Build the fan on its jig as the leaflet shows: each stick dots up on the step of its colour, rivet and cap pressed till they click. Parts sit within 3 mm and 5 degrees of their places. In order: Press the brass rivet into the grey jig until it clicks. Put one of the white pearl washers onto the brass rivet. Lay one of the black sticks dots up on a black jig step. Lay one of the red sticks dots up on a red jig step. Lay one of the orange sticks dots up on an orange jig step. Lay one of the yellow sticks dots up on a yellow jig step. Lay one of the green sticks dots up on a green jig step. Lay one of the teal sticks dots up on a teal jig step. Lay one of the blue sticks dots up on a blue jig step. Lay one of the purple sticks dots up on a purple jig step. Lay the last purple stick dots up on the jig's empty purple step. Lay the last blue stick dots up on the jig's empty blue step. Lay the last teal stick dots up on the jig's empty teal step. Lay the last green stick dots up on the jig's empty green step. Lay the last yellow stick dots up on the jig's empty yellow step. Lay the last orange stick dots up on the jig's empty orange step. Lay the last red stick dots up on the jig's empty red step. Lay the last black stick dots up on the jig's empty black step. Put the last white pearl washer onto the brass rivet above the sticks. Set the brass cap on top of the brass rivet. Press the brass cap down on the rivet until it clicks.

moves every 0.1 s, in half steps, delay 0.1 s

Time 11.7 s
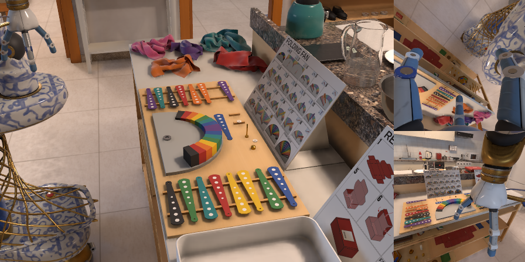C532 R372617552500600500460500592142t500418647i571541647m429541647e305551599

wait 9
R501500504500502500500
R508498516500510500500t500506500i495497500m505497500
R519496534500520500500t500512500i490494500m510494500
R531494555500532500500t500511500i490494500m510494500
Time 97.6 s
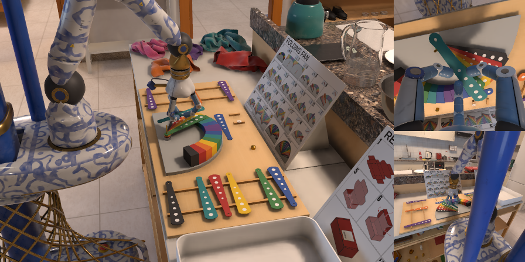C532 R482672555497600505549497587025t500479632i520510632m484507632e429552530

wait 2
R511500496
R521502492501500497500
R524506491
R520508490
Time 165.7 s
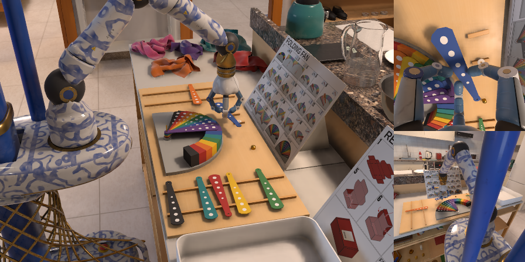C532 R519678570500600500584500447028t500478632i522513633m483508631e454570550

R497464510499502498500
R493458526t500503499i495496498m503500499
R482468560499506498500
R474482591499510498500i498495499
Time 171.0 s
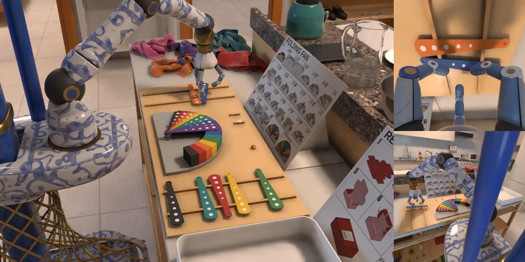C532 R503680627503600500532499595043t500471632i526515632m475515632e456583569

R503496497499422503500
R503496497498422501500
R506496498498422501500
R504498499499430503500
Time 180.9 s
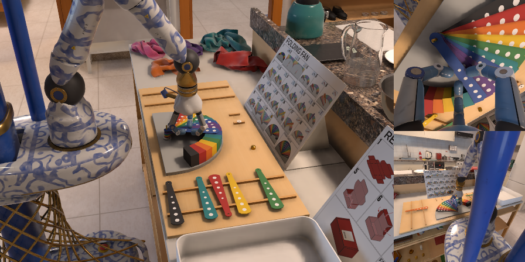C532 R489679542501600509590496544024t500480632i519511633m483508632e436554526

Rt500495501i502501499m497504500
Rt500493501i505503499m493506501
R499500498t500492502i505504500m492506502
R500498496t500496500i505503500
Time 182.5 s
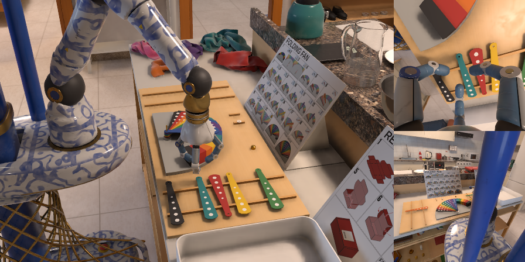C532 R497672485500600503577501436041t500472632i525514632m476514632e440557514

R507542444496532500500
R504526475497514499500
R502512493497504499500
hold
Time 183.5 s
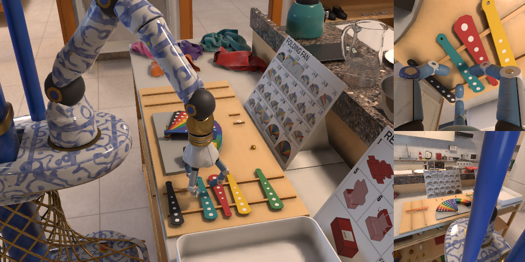C532 R498680474501600500562500421041t500472632i525514632m476514632e448563509

R499522498
R501528497
R501526497498500501500
R500520500
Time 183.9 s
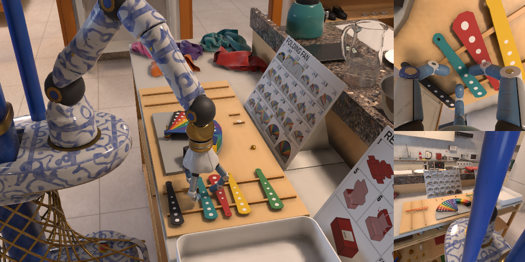C532 R498685473500600500562500421041t500472632i525514632m476514632e450565508

R501512502
R500504500
hold
R500500500
hold
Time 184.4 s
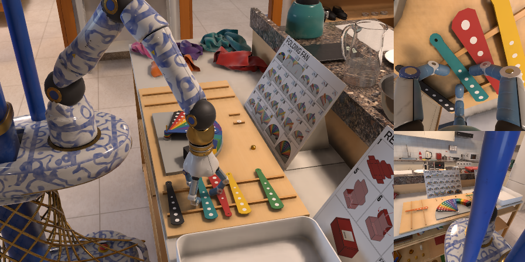C532 R498688474500600499562499421040t500472632i524514632m476514632e452567507

Rt500504500i498499500m502498500
Rt500506500i496498500m504497500
hold
Rt500504500i496498500m504498500
Ri496498500m504498500
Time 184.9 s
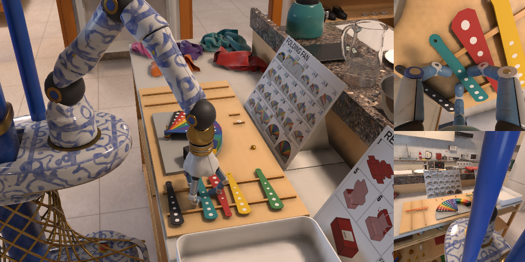C532 R498688474500600499562499421031t500477632i521512632m479512632e452567507

Rt500502500i500500501m504498500
Rt500501500m501500500
Rt500502498i495497497m504498497
R500498500
R500488504t500502499i494496497m505498498
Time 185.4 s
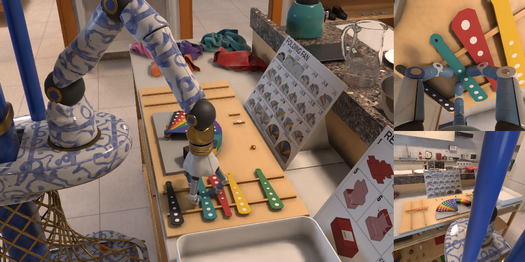C532 R498687474500600499562499421027t500479632i520512632m482510632e452567507

R498470511500496500500t500502499
R496444529502486499500
R491424550503474501500
R487430575503462501500
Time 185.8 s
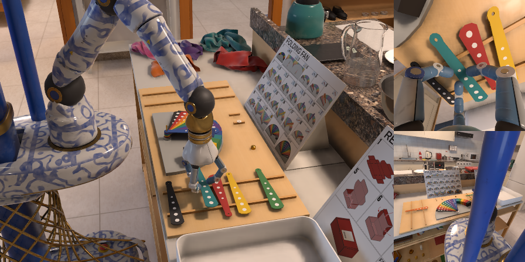C532 R498678478501600500567499426026t500479632i520510632m483509632e447563510

R484448595502454499500
R482470611502446499500
R479488623504440499500
R478498625504438500500
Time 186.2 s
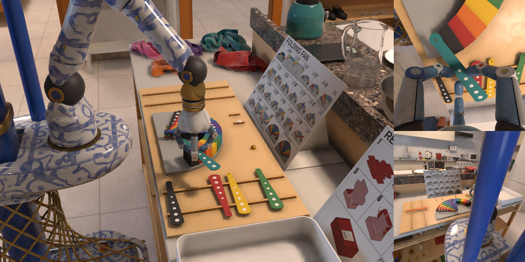C532 R494669500502600501589499455026t500479632i520510633m483509632e435554519

R479500627504438499500
R479500627504438499500
R479502623504440499500
R482508607504446499500
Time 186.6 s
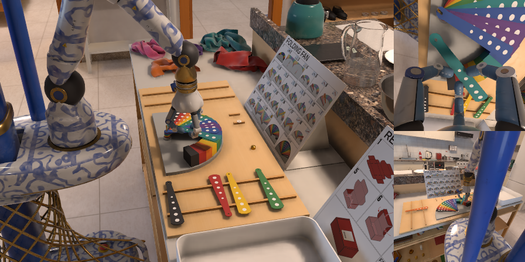C532 R489669528502600503600498501026t500479632i520510633m483509632e428551525

R486512588504456499500
R490514555504474499500
R496512523502490499500
hold
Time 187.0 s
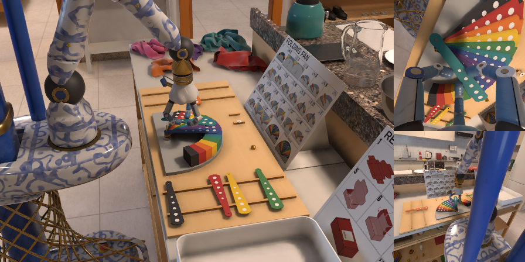C532 R486671544502600505596497527026t500479632i520510633m483509632e428551529

hold
R500500500502500499500
hold
hold
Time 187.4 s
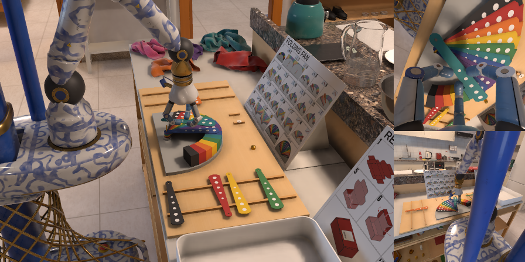C532 R486672544502600506596496527026t500479632i520510633m483509632e428551529

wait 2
R505500490
R509502479
R511504477
R508508480
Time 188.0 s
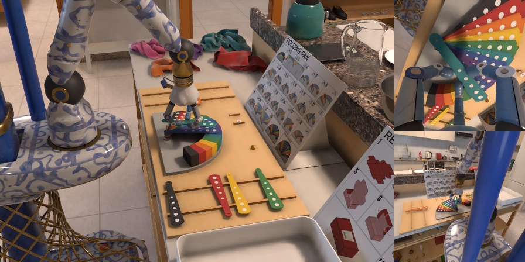C532 R487672542502600506596496527026t500479632i520510633m483509632e429551529

R504510488
R502510495
R500508500
R500506500
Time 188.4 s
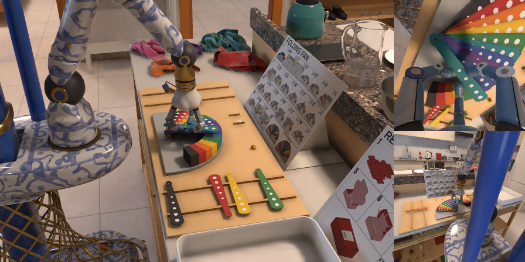C532 R488674539502600506596496527026t500480632i520510633m483509632e431552528

hold
hold
hold
hold
hold
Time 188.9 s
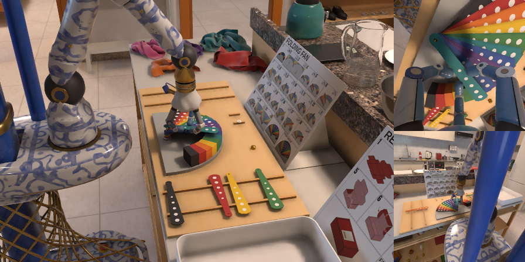C532 R488675539502600506596496528026t500480632i520511633m483509632e432552528

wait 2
R500508500
R500518500
R500516500
R500510500
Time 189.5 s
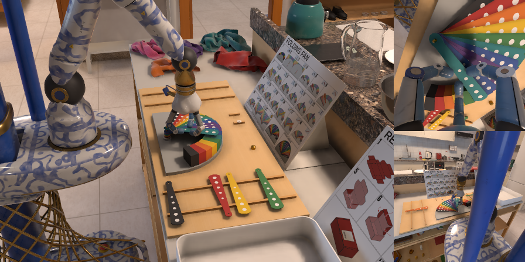C532 R488677539502600506596497528026t500480632i520510633m483509632e434553528

hold
hold
hold
R500500500t500501500i495498498m502500499
R500502500t500497501i499500499m499502500
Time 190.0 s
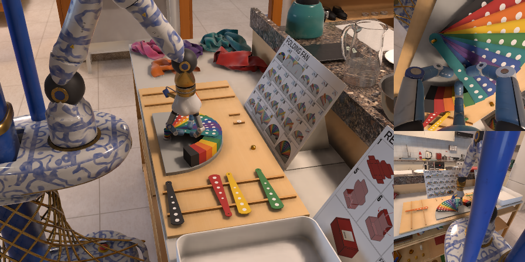C532 R488678539502600506596496528026t500480632i520510633m483509632e435553528

Rt500494501i503503500m494504501
R499500498t500492501i504504500m493505501
Ri505504500m493504500
R499498498t500498500i503502500m497502500
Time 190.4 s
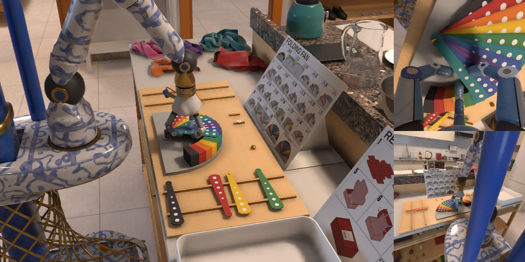C532 R488678539502600506596496527037t500473633i523513633m478512633e435554528

R500488496i501500500
R507474491500504500500
R527466471499518503500
R549464448499532503500
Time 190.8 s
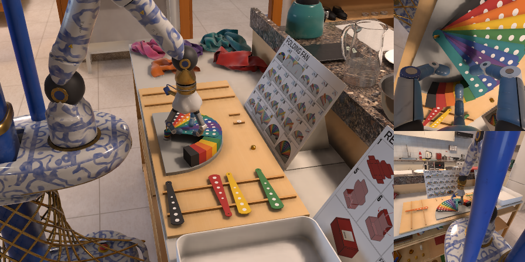C532 R490675537502600506597497524040t500472633i525514633m476514632e433553527

R571478427499544503500
R584492411497554503500
R589498405497558503500
R590500403498560501500
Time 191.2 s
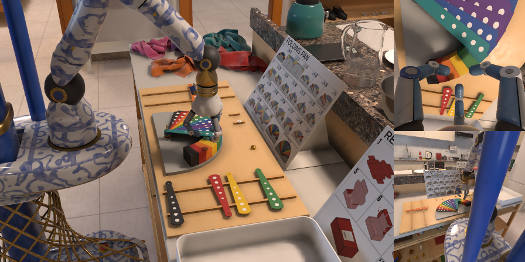C532 R506670520501600504599500489040t500472633i525514633m476514632e440556524

R592502404498560501500
R592502404496558501500
R590508405496558500500
R586518409496556500500
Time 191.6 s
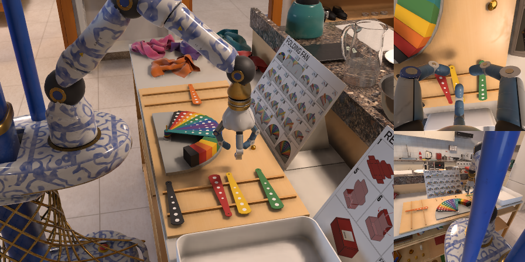C532 R526670499500600502585502447040t500472633i525514633m476514632e455567519

R572536424496546500500
R556548443497536497500
R534540464497522497500
R516524486499510496500
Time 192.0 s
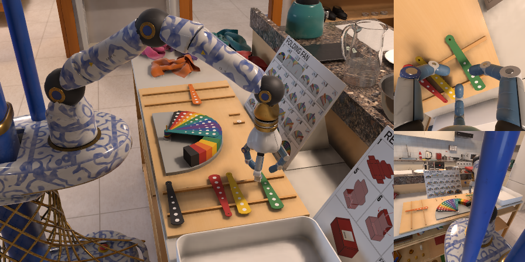C532 R540678484499600501563501423040t500472633i525514633m476514632e469584512

R505510496
R501504497499500498500
R500500500
hold
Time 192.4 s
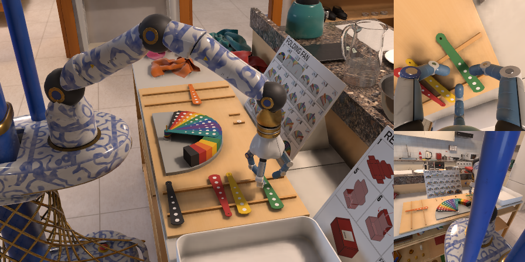C532 R541680483501600500561500421040t500472633i525514633m476514632e471587511

hold
R500500500
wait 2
R500512500
R499524498
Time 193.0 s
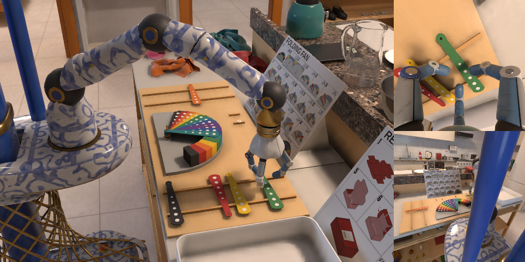C532 R541681483501600500562500421040t500472633i525514633m476514632e471587511

R499528498
R499526498499500503500
R500520500
R500512500500500500500
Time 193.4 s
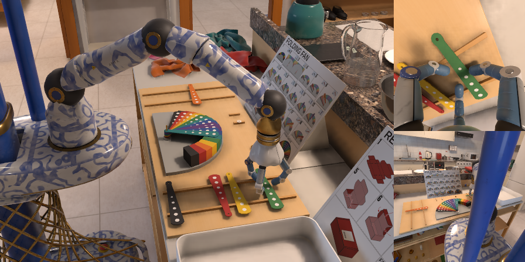C532 R541687483500600500562500421040t500472633i525514633m476514632e473590511

hold
R500500500
hold
hold
hold
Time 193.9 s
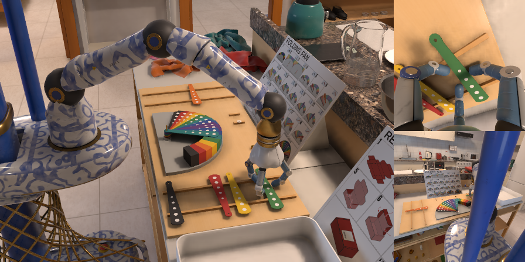C532 R541688483500600500562500421040t500472633i525514633m476514632e473591511

Rt500503500i498499500m502499500
Rt500505500i496498500m504498500
Rt500505500i496498500m504498500
Rt500504500i496498500m504498500
Rt500503500i496498500m504498500
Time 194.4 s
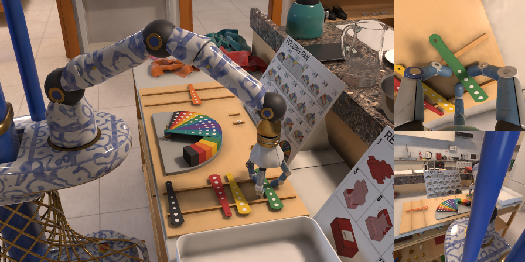C532 R541688483500600500562500421032t500477633i521512633m479512632e473591511

Ri500501500m504498500
Rt500500499i499500500m501500500
Rt500502498i494497497m504498497
R498498501m504498497
R495484504500498500500i494496497m505498498
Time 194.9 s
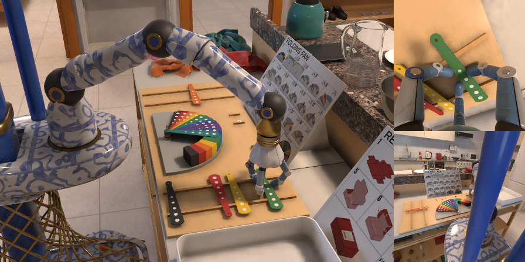C532 R541687483500600500561500421028t500479632i521512633m481510632e473591511

R491466510500494500500t500502499
R476438526502486499500
R457418546502478499500
R438428568502468499500
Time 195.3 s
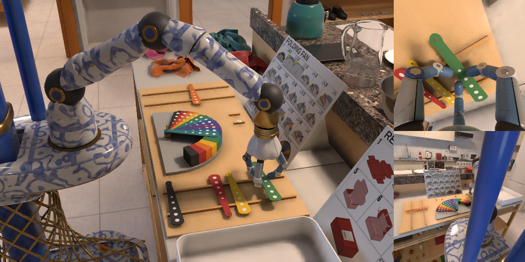C532 R539680485500600500566500425026t500479632i520511633m483509632e469584513

R425452585502458499500
R414476596503454501500
R407492601503450501500
R404498604504448499500
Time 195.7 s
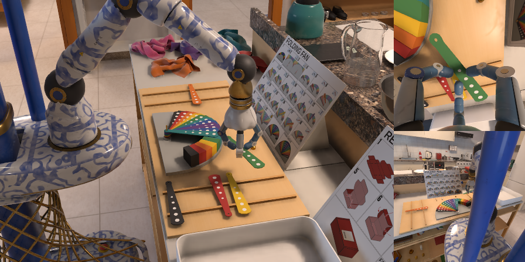C532 R523669503502600501585499447026t500479632i520511633m483509632e454565520

R404500604504448499500
R404500604502448499500
R406500603503448501500
R413504594503454501500
